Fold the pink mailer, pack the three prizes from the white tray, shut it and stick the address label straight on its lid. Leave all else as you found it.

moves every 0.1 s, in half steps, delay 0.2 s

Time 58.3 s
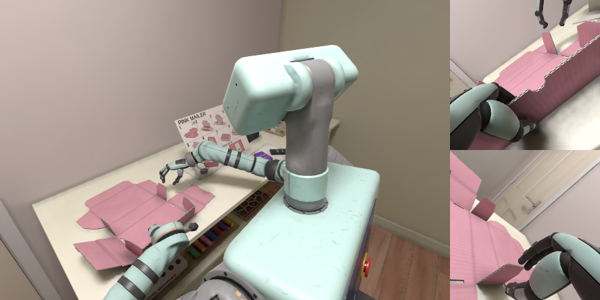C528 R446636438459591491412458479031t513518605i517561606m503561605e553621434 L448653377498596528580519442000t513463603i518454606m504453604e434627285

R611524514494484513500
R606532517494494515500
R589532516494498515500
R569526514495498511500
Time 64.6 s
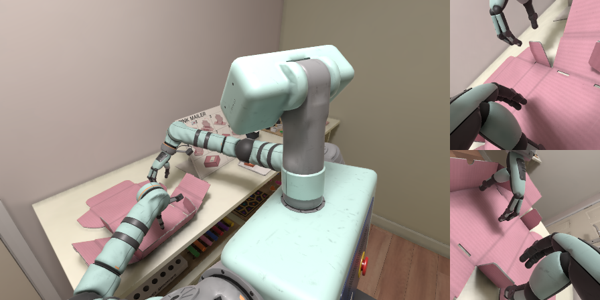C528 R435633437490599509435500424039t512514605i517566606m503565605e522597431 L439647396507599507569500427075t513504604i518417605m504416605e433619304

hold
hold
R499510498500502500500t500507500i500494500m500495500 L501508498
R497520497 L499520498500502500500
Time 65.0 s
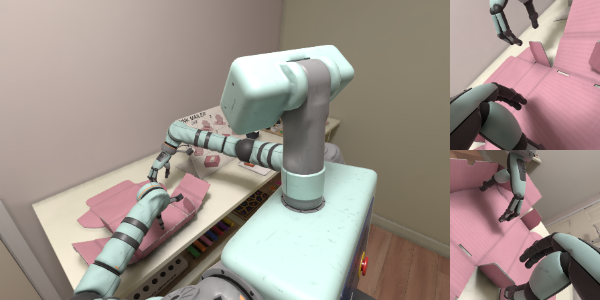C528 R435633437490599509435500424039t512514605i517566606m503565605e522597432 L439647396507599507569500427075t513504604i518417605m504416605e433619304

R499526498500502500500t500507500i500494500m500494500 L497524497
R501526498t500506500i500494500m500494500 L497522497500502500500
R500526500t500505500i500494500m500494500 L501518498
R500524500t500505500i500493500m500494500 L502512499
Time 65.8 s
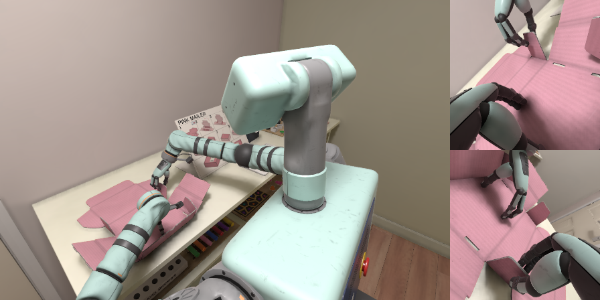C528 R434642437490599509434500425013t513526605i517552606m503553606e521601429 L438654396507599508567502426075t513504604i518417605m503416604e434622303

Rt500506499i500494499m500494499 Lm500502502
Rt500503500 Lm500501502
Rt501511496i500493497m500498499
Rt502521491i499487494m500495497 Lm500501503
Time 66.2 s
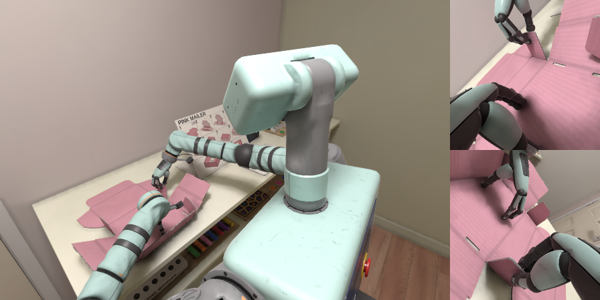C528 R434642437490599509434500425001t513532605i517545606m503545605e520601429 L438654396506599508568502426076t513506604i518417605m504417604e435622303

Rt504527485i499483491m501493495 Lt499498501
Rt503525487
R497498503t503525487i499482491m501491496
Rm500492496 Lt499497500m500500503
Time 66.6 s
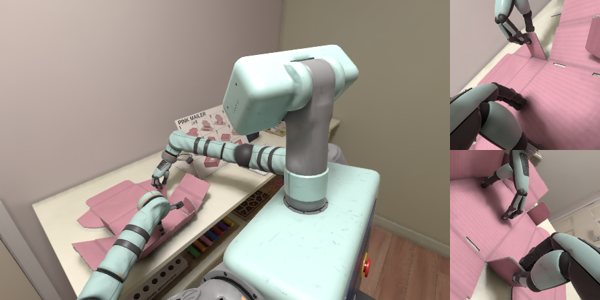C528 R434643437490599509434500425000t513534604i517544605m503545605e520601429 L438654396506599508568502426076t513506604i518417605m504417604e435622303

hold
hold
R509488492 Lt499497500
R518480480
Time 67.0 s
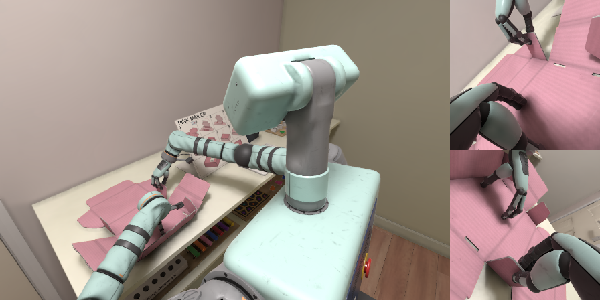C528 R434643437490599509434500425000t513534604i518544605m504545605e520601428 L438654396505599509568503426075t513505604i518417605m503417605e435622303

R526478474
R530482469
R531488467 Lt499495501
R529492465498502499500 Lm499497502
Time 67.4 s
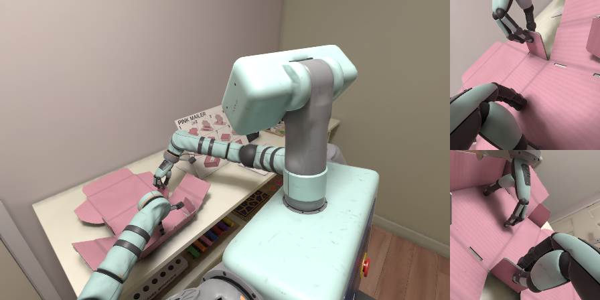C528 R438640433489599509433500425000t512534604i518543605m504545604e525603432 L438654396505599509568504426076t512506604i518417605m504418605e435622303

R524498461498514501500t505526487m500493497 Lt500494501
R516504461495526503500
R510512459495536503500 Lt501494501m498496502
R504518457494544505500 Lm498495502
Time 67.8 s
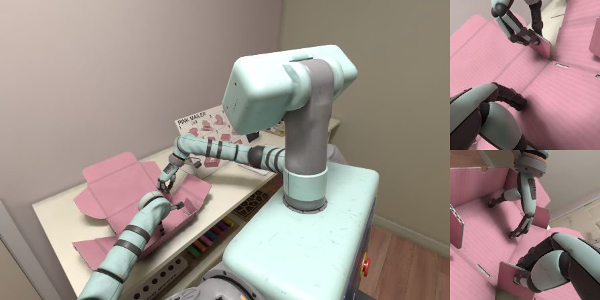C528 R444640426489599510428499431000t510534604i518543605m503545604e534606435 L438654396505599509567504426075t512506604i518417605m504419605e435622303

R497524460494548507500t508526487
R494526465494548507500
R495518475494530505500 Lt502494502m499495502
R498508487496510501500
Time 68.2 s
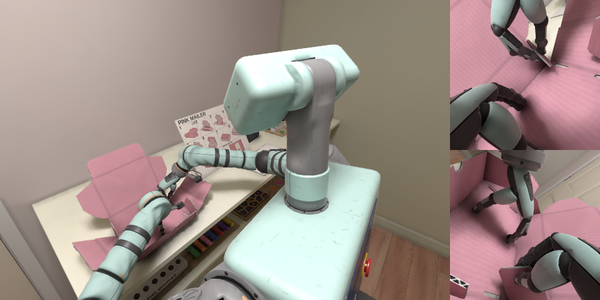C528 R444644419488599511409494458000t509535604i518543605m503545604e540611435 L438654396505599509567503426074t511505604i518417605m504418605e435622303

R498504493t510525487i498481490 Lt503494501m499495501
Lm499494501
L497518495t504498501i500497500m499490501
R497508495 L497490491495500494500t504502500i500494499m498485500
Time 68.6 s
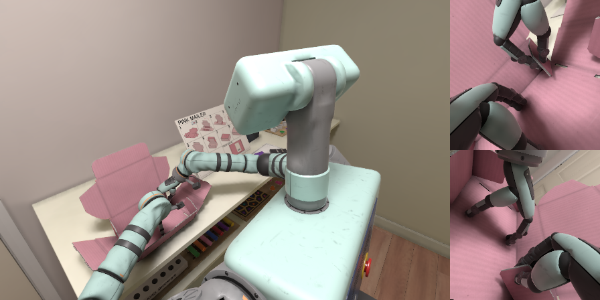C528 R444645417487599511406492467000t509535604i518544605m502545604e541614434 L438654396505599509567503426074t511504604i518417605m504418605e435622303

R497512495 L495456488497502495500t504504500m498485500
L498414485503502497500t500506499m499494499
L503394476507502498500t498505499m501504500e471460491
L497402453513502500500m501506500
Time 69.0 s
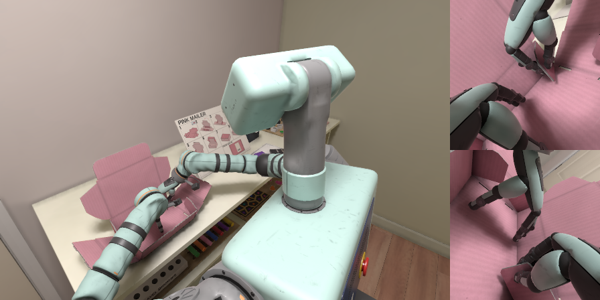C528 R443646417487599510406492467000t511536603i517545606m503545604e541614434 L437648394507599508567501425080t515507605i518412605m502404606e433621302

R503506497t509524488i499479489 L488420428518502501500
L480440406520504502500
L477456395518504501500
L472466391518504501500
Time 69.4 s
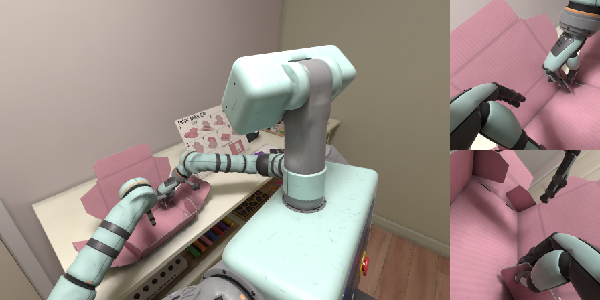C528 R444646417487599510406491466000t511536603i517545606m503545605e541614434 L436628383506598520565511425080t513511603i518411604m503410606e427615293

L467472392518504501500
L457488398515502498500
L446508402511502497500e542488364
L437522410509500497500
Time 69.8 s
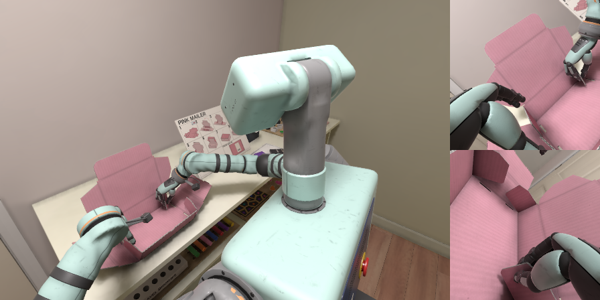C528 R443646416487599511406492466000t511535603i517545606m503545604e541614434 L429621360506594533563522426080t513510603i518411604m503410606e426613264

L433528417509498497500
L441526430507498496500
L457520448
L477512472502500499500
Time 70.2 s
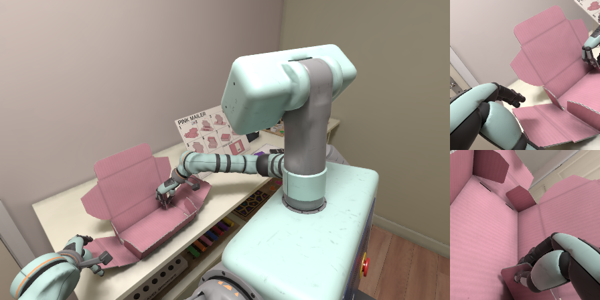C528 R443646416487599511406492466000t511535603i517545606m503545604e541614434 L417626343509591540564525427080t513510603i518411604m503410606e436609237

hold
L501498498
hold
L502502499
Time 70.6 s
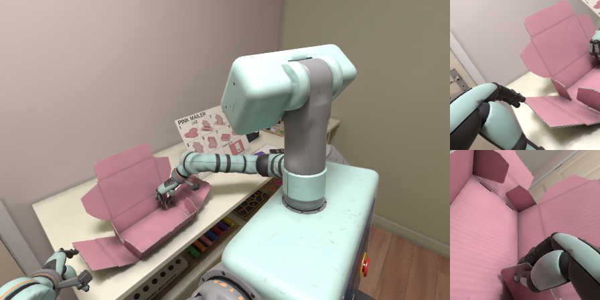C528 R443646416487599511406492466000t512535603i517545606m503545604e541614434 L411629336510590542564526428080t513511603i518411604m503410606e440607230

L498530493
L495556488498500499500e521536498
L506558500
L520546518499500502500
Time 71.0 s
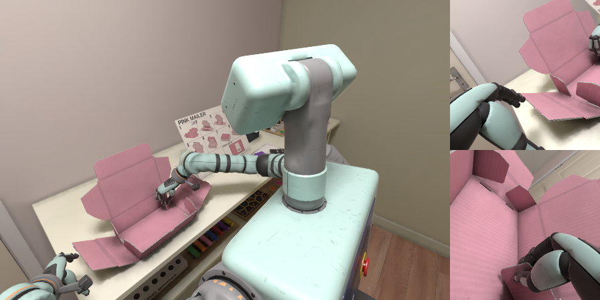C528 R443646416487599511406492466000t512535603i517545606m503545604e541614434 L410633335510590542564526428080t513511603i518411604m503410606e441608230

L530522532503498505500
Rt510524488i499478489 L537496538507496511500
L541478539508494515500
L541470537507492519500i500499500
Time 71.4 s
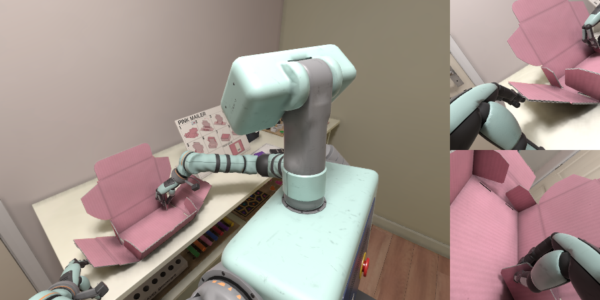C528 R443646416488599511406492466000t512535604i517545606m503545604e541614434 L414642340508590543564528429080t513511603i518411604m503410606e445618233

L542470540504490520500
L542476542502490521500
R502510499 L543484544502488521500
R502514499 L545490545503488520500
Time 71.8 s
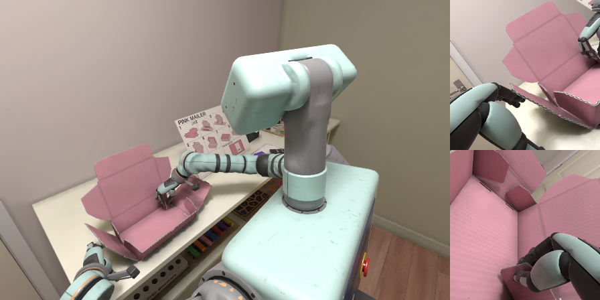C528 R443646416488599511406492466000t512535604i517545606m503544604e541614434 L423636348492588547564540434080t513510603i518412604m503410606e450630241

R502516499 L544496542500488521500
R502518501 L542502542498488520500
R501520502 L541508539498488520500
R501518502t506523489i498477488m501495498 L535510537498488520500i501499500
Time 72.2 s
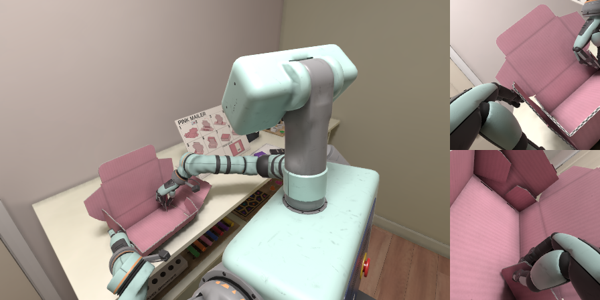C528 R443648416487599510406492466000t514535604i517545606m503544604e541615433 L431635358474585546563551441080t513511603i517411604m503410606e457643256

R503516503 L514508538498492514500i501499500
L488504540498496508500
Rt504524488 L471502541497498503500e474494538
L465504540496498501500i503499500e470492539
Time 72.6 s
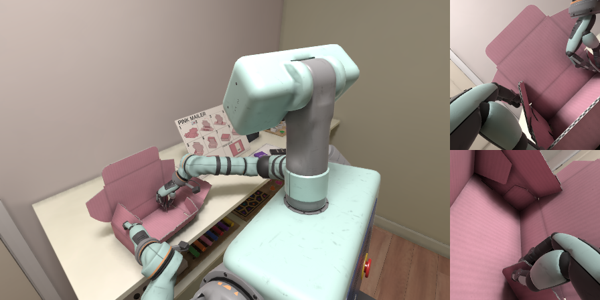C528 R444649416487599510406491466000t515535604i518545606m503543604e541616433 L436636364461582542561558445080t513511603i516411604m503410606e465649268

R499516502 L482512540491498495500e486498548
Rt501525488i498481491m501494497 L503518540486498492500t500497501i504500500e503502553
L507512527490498493500
Lt502495502i503502501
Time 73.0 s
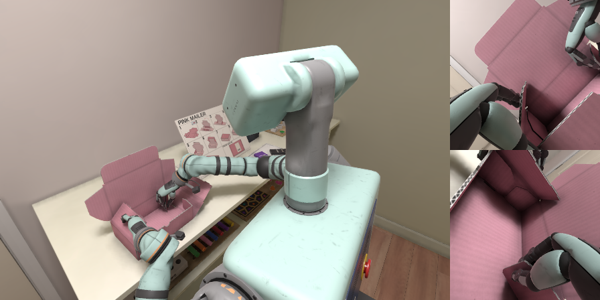C528 R443649416487599510406491467000t515535604i518545606m503543604e541616433 L431638374460584537562555444080t512514602i516409603m503410606e462649277

L499502504t503494502
Lt504493503i503503502
Lt504492503
Lt505492503i503504502
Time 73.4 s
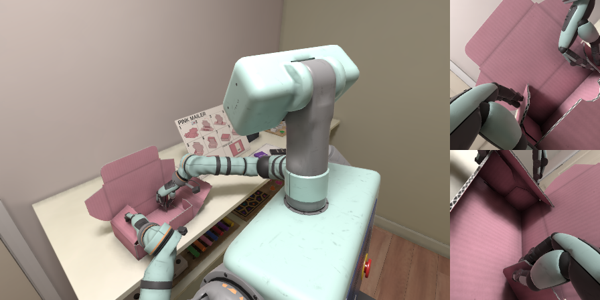C528 R443649416487599510406491467000t514535604i518545606m504543604e541616433 L432639375461586534564552443080t510514602i518409603m503410606e463649282

Lt505491503
hold
L497502503500502500500t506491503i502504502
hold
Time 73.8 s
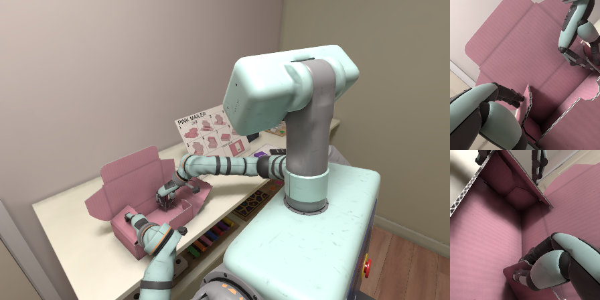C528 R443649416487599510406491467000t514535604i518545606m504543604e541616433 L432639375461586534564552443080t511513602i519410604m503410606e463649282

Lt506491503
R501512502
R501504502 L501502502499502498500i501504502
R501496502 L502502501497504497500
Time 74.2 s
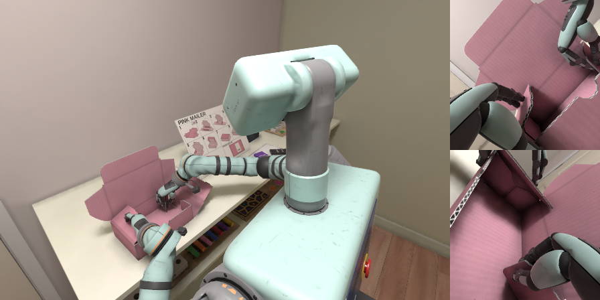C528 R443649416487599510406491467000t514535604i518545606m504543604e541616433 L432639375461586534564552443080t512511603i519410604m503410606e463649282

R502494501 L501502502497504497500
L501506502495500496500i500503501
L504518507489498495500
L505528510479498492500
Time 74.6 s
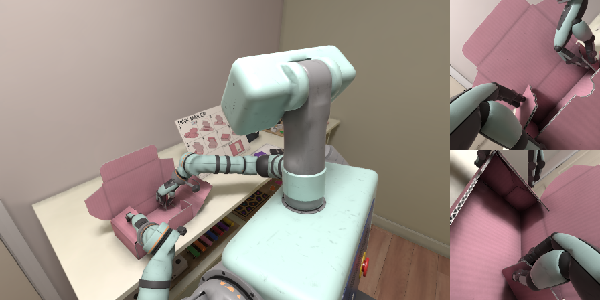C528 R443648417488599510406492467000t514535604i518545606m504544604e541615434 L433640376463587533563549440080t514509604i519412605m503410606e463649282

L503532505469500491500t502495501e497494537
L500530494462504493500t500496501i501500500m501501500e488490532
L501522482464514494500t499499500i499497499e490492514
L502512473470524495500t498500500i499496499m501504501e485494495
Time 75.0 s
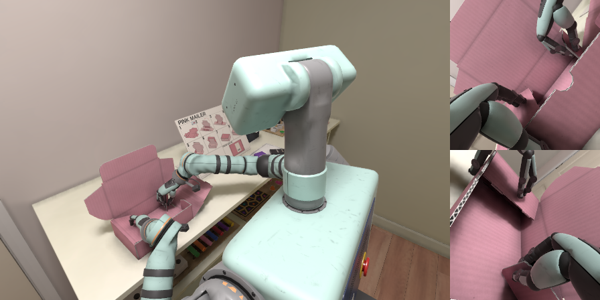C528 R444648417488599510406492467000t514535604i518545606m504544605e541615434 L434645377468593516566534433080t517506605i519415606m503407605e464649288

L495504474479536500500t497503499m500505501e463488470
Rt502524487m500492495 L488502476487546502500t497505499m499506501e443478454
L485500479489550503500t498505499m499507501e436468448
L483498480491550503500i500499500m499507501
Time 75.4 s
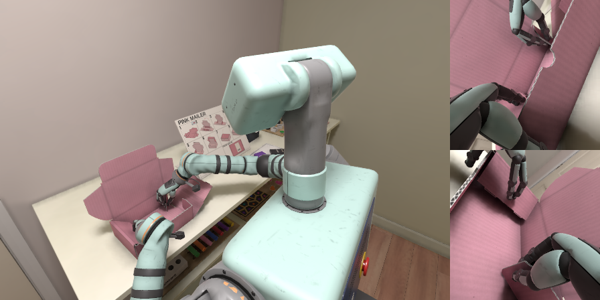C528 R444648416488599510406492466000t514535604i518545606m504544605e541615434 L434648372470595504549519415080t514506604i518412605m504407605e460647287

L483496480491550503500m499507501
L487498481491546503500m499507501
L491498489496528501500m500507501
hold
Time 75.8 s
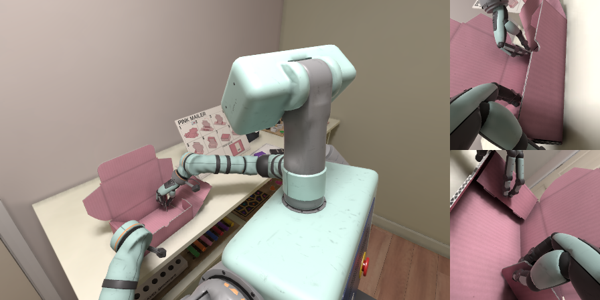C528 R444648416488599510406492466000t514536604i518545606m504544605e541615434 L431648369469595508517514403080t513510603i518411604m503409605e446639276

Lm500507501
Lm500507501
hold
hold
Lm501507502
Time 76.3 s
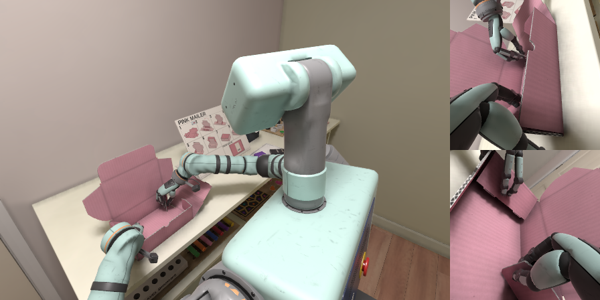C528 R444648416488599510406492466000t514536604i518545606m504545605e541615434 L430648368470595510505512401080t513510603i518412605m503410605e443636273

hold
hold
hold
hold
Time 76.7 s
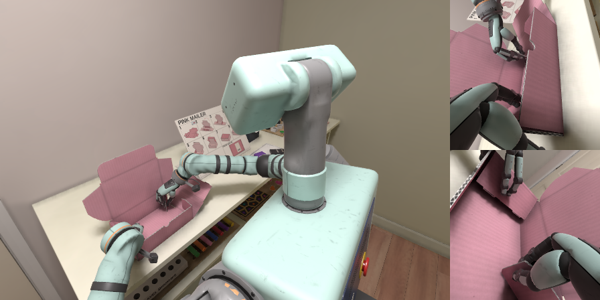C528 R444648416488599510406492466000t514536604i518545606m504545605e541615434 L430648368470595510505512401080t513510603i518412605m503411605e443636273

L493500496499514504500t500490501i500505501m500501500
L487502496499528510500i500505501m500500499
L482502497501532511500i500504500
L480500498501532511500t499494500i500497499
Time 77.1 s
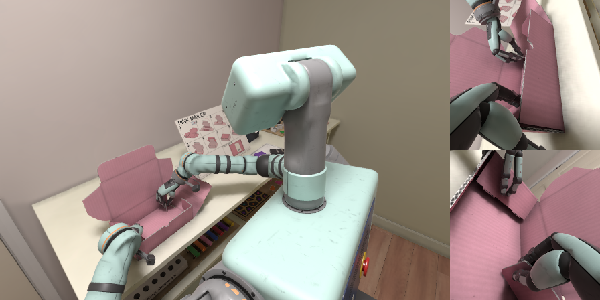C528 R444648416488599510406492466000t514536604i518545606m504545605e541615434 L429648368468594512497512401079t513505604i518415606m504411605e442635272

L477500501503532511500t499494500m500499500
L476500503503532511500t500493500
L478500504505532512500t500493500
L479500506505532510500t500492500
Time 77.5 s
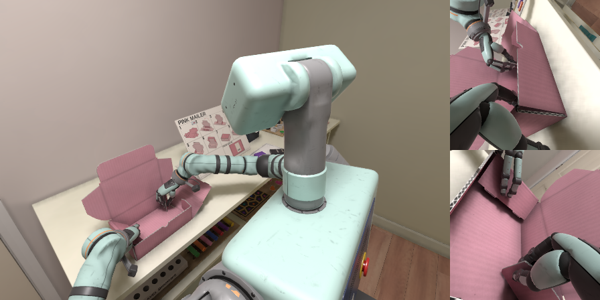C528 R444648416488599510406492466000t514536604i518545606m504545605e541615434 L424648368465591522472512405071t513497604i518415605m504411605e437630268

L479498506505532510500t500491500
Rt503523488m500490494 L479498506505532510500t500491500e488488505
L481500509505532510500t500492500
L482500511506528508500t500493500
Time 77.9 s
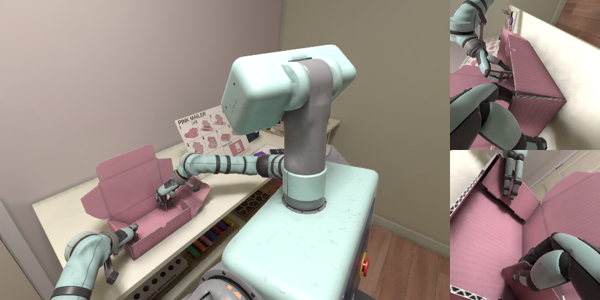C528 R444648416488599510406492466000t514536604i518545606m504545605e541615434 L420648370464587534448512415063t513487604i518413605m504410605e433625266

L485500508505518506500t500494500
L492500506
L496498505t500497500
L496498505t500498500
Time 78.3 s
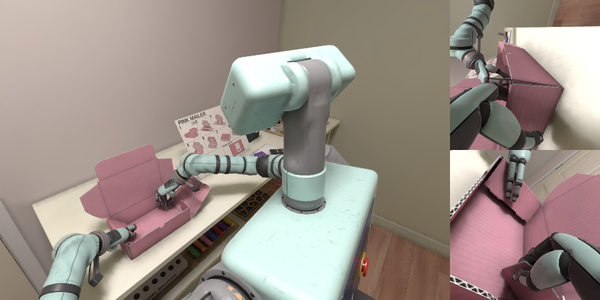C528 R443648416488599510406492466000t514536604i518545606m505545604e541615434 L417649372467584543434512426054t513479604i518413605m504410605e432624268

L496500505
L496500505t500498500
L497500503
hold
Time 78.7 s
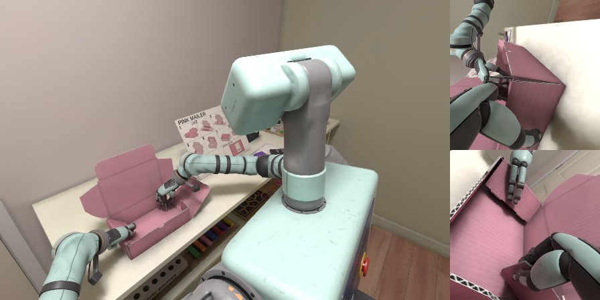C528 R444648416488599510406492466000t514536604i518545606m505545604e541615434 L416649374467584543434512426052t513477604i518413605m504410605e431624269

L502500501t500499500
L504500501
L503500503t500499500
L503500503
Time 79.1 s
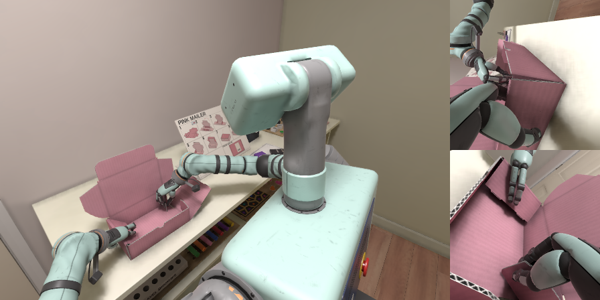C528 R444648416488599510406492466000t514536604i518545606m505545604e541615434 L416649374467584543434512426051t513475604i518413605m504410605e431624270

L505500504
L505500504
L503500503t500497499i500504502m500504501
L504500501
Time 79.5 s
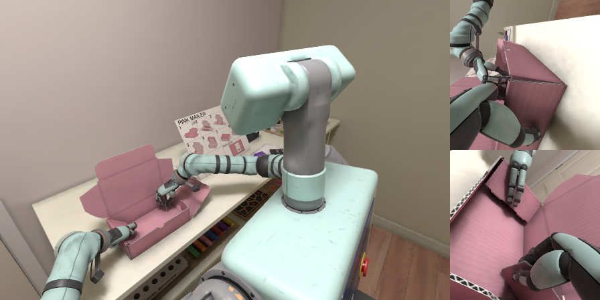C528 R443648416488599510406492466000t514536604i518545606m505545604e541615434 L416650375467584543434512426050t513474604i517413605m504410605e432624271

L504500501
Lt500496499i500504501m500502500
Lt501495498m500502500
Lt501493498i500505501m500502500
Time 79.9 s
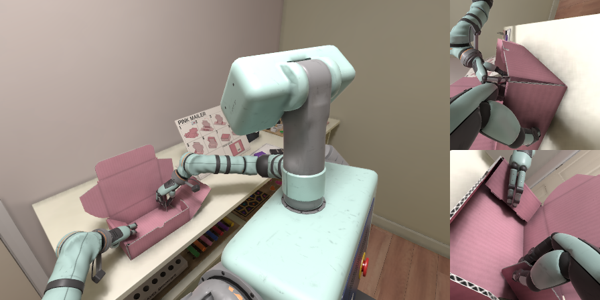C528 R443648416488599510406492466000t514535604i518545606m505545604e541615434 L416650375467584543434512426046t513474604i517415605m504414606e432624271

Lt501492498m500502500
L502496501i500505501m500502500
Lt502490497i500506501m500502500
Li500507501m500502500
